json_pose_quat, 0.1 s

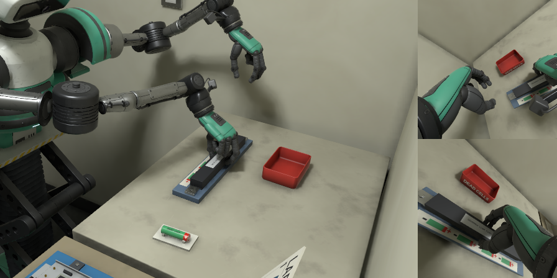R 522 249 39, -1 0 -100, 100 1 -1, 35, tips 15 19 125, 24 69 126, 6 69 126, -10 40 66, -21 39 60. L 501 417 224, -1 0 -100, -100 -3 1, 33, tips 15 -23 124, 24 -71 126, 7 -71 125, -10 -40 66, -21 -39 60. Base. Camera 927 -680 651, -38 79 -48, 88 46 6
{"right": {"position": [0.522, 0.249, 0.039], "rotation": [0.001, -0.705, -0.709, 0.004], "gripper": 0.035, "thumb": [0.015, 0.019, 0.125], "index": [0.024, 0.069, 0.126], "middle": [0.006, 0.069, 0.126], "ring": [-0.010, 0.040, 0.066], "little": [-0.021, 0.039, 0.060]}, "left": {"position": [0.501, 0.417, 0.224], "rotation": [0.004, 0.718, -0.697, -0.002], "gripper": 0.033, "thumb": [0.015, -0.023, 0.124], "index": [0.024, -0.071, 0.126], "middle": [0.007, -0.071, 0.125], "ring": [-0.010, -0.040, 0.066], "little": [-0.021, -0.039, 0.060]}, "base": [0.000, 0.000, 0.000]}

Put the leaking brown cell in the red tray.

{"right": {"gripper": 0.032, "thumb": [0.015, 0.021, 0.125], "index": [0.024, 0.068, 0.126], "middle": [0.006, 0.068, 0.126], "little": [-0.021, 0.039, 0.059]}, "left": {"index": [0.023, -0.071, 0.125], "middle": [0.007, -0.072, 0.125], "ring": [-0.010, -0.040, 0.067]}}
